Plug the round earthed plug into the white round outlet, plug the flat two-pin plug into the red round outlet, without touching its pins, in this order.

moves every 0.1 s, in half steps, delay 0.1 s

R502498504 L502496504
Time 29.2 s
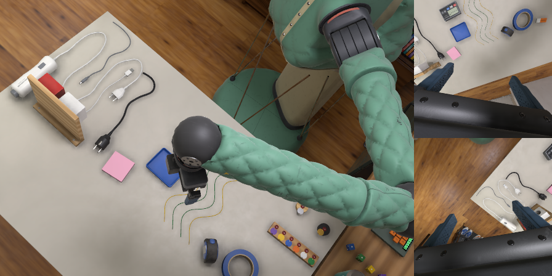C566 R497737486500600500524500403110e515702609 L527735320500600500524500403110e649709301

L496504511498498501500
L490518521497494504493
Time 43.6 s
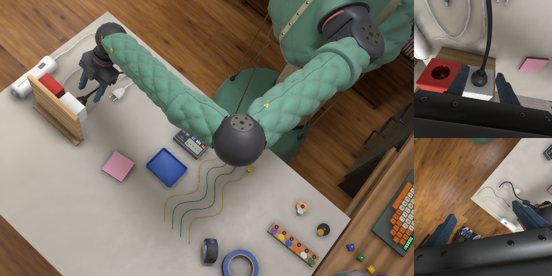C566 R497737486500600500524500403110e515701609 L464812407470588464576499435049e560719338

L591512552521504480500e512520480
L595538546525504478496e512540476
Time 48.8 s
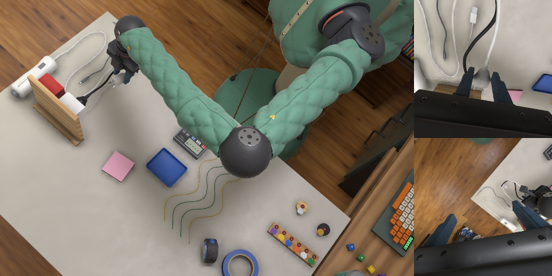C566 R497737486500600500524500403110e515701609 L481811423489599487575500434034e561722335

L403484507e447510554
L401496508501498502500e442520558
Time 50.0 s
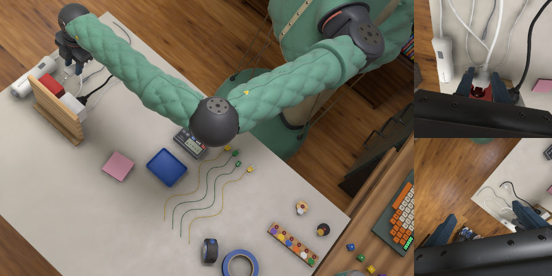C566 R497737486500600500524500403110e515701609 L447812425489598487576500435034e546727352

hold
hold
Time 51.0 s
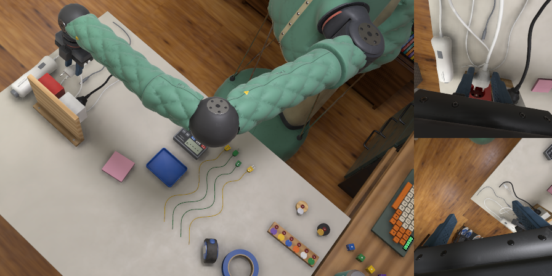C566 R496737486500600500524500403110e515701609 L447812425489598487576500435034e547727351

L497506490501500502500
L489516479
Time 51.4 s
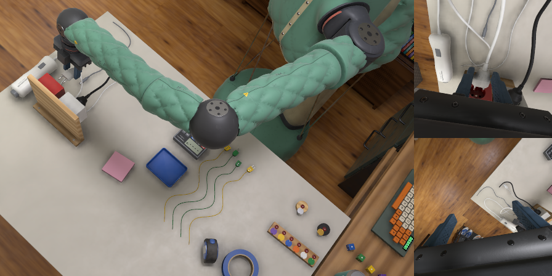C566 R496737486500600500524500403110e515701609 L444815422488599488576501435034e547729350

L482506473501500502500
L486500480
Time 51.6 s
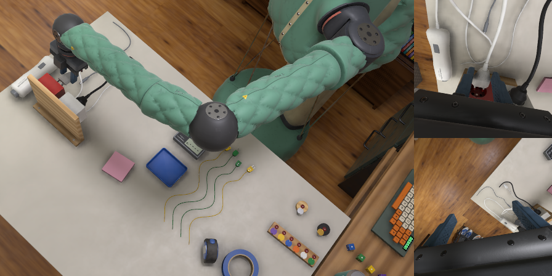C566 R496737486501600500524500403110e515701609 L442816419488599488576501435034e547731350

L489496483
L494496488
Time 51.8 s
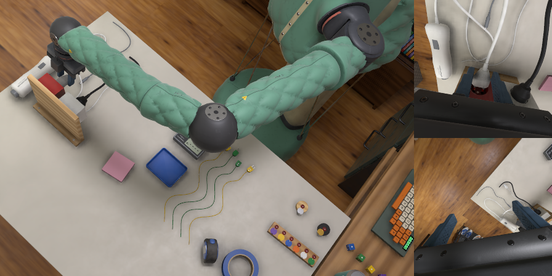C566 R496737486500600500524500403110e515701609 L441816417488599488576502435034e547731350

L498496492
hold
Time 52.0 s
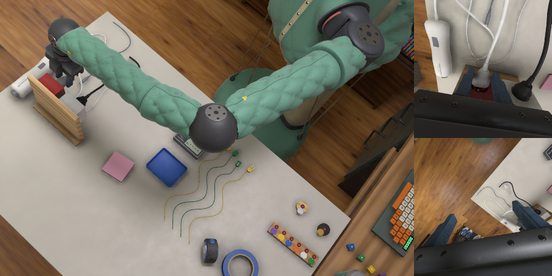C566 R497737486500600500524500403110e515701609 L440816416488599488576502435034e547731350

L501496497
hold
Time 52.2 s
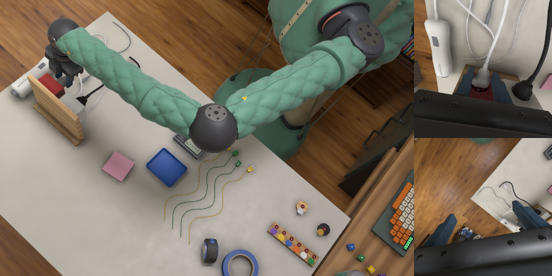C566 R496737486500600500524500403110e515701609 L440816416488599488576502435034e547731350

hold
L498496492e490506512
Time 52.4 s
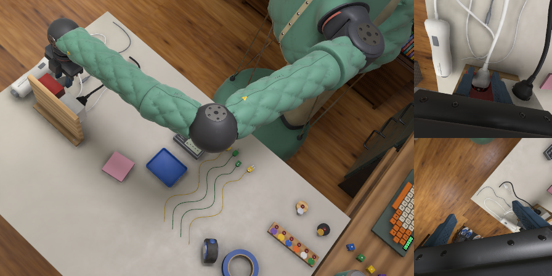C566 R496737486500600500524500403110e515701609 L440816416488599488576502435034e547731350

L494496488
L491496482
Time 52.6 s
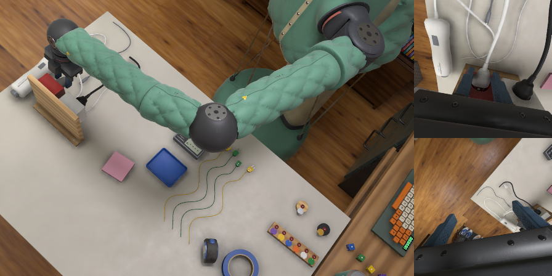C566 R497737486500600500524500403110e515701609 L439816415488599489576502435034e547731350

L490498480
L488498481
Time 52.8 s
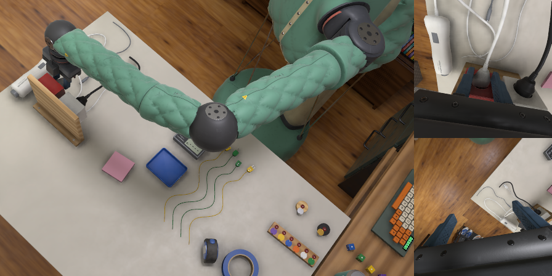C566 R497737486500600500524500403110e515701609 L438816414488599489576502435034e547731350

L487498479
L490498480
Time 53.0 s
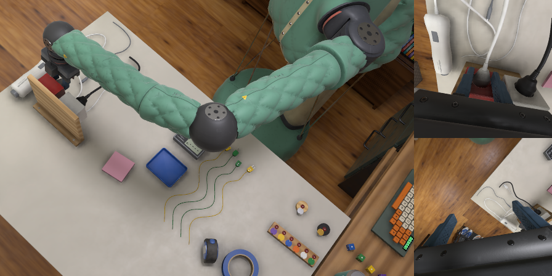C566 R497737487500600500524500403110e515701609 L437816413489599489576502435034e547732350

hold
hold
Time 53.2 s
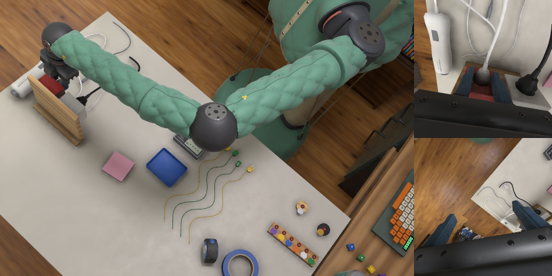C566 R497737487500600500524500403110e515701609 L437816413489599490576502435034e547732350

L496498488
L501498493
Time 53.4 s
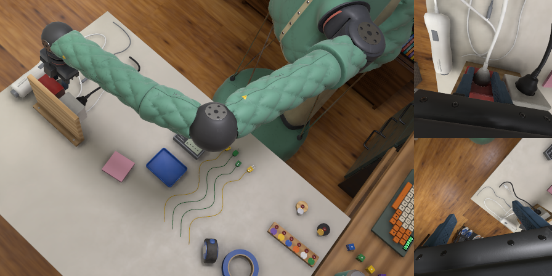C566 R497737486500600500524500403110e515701609 L437816413489599490576502435034e547732350

L504498498
R504496500 L504498500496500502511
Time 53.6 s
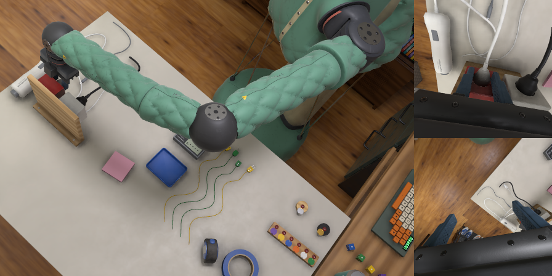C566 R496737486501600500524500403110e515701608 L437816413488599489576502435034e547732350

L506496499498500501500
L506496499
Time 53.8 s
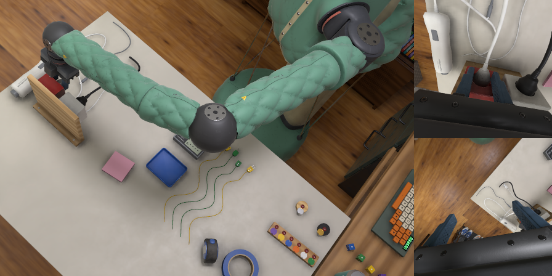C566 R496737486501600500524500403110e515701609 L438816413488599488576501435042e547732350

R504496500
hold
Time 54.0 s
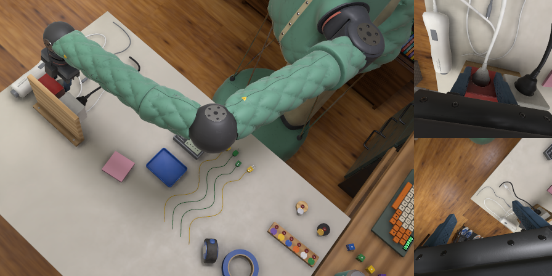C566 R497737486500600500524500403110e515701609 L438816413488599488576502435045e547732350

hold
hold
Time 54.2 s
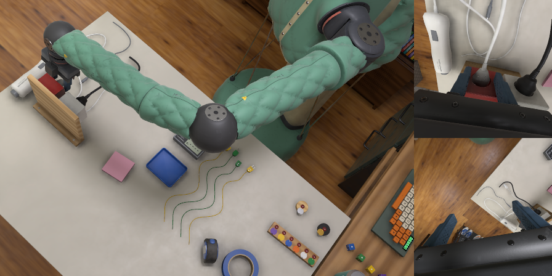C566 R497737486500600500524500403110e515701609 L438816414488599488576501435045e547731350

L510482506
L520462517
